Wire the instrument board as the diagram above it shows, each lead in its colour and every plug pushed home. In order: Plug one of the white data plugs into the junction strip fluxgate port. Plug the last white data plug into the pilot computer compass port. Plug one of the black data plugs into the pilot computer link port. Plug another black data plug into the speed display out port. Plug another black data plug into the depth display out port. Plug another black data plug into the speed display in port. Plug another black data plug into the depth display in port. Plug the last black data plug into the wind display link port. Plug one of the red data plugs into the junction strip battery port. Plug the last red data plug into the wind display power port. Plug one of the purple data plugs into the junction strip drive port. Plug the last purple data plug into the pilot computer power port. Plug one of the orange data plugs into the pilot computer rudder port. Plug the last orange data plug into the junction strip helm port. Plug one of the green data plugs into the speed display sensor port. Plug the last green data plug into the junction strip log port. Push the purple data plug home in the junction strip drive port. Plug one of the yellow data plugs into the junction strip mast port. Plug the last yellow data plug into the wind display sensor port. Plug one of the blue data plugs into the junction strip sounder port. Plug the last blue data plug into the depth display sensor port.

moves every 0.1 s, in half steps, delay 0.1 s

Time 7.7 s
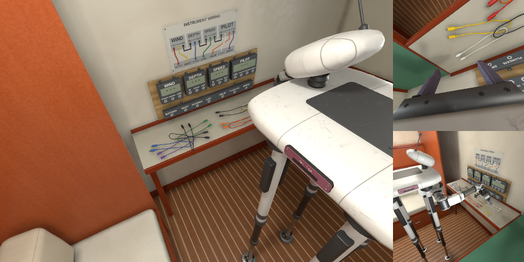C543 R611682533497587550400500493080e655636424

R462560586501568498460e443522632
R462562586501568498474e428520630
R463562584501568498500e415522626
R464560582501568498500e402528620
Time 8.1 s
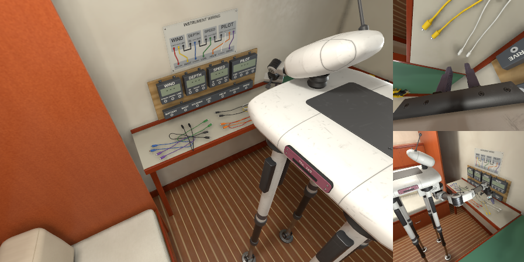C543 R604695552521587545409500542025e643640452

R468564578501566498500e396538608
R478564571501560498500e400548590
R496562551501538498500e434546555
R511554529500516500500e471534524
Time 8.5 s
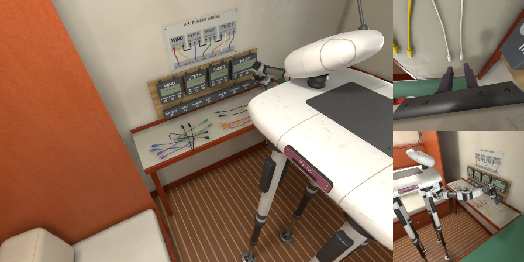C543 R597708568540587531438500579025e622648475

R515530511502504501500
R505510504
R500502500500500500500
hold
